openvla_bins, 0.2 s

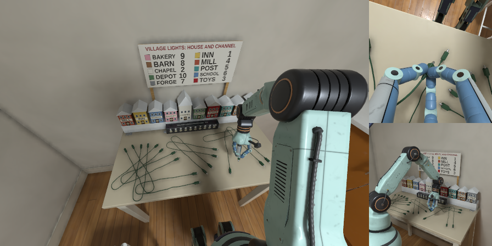R 300 180 675, 4 93 37, -99 -1 13, 3, tips 0 -13 146, 2 1 141, -11 7 146. Base. Camera 1503, 0 -70 -71

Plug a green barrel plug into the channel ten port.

124 120 133 157 162 139 0 128 128 128 128 128 128 128 128 128 128 128 128
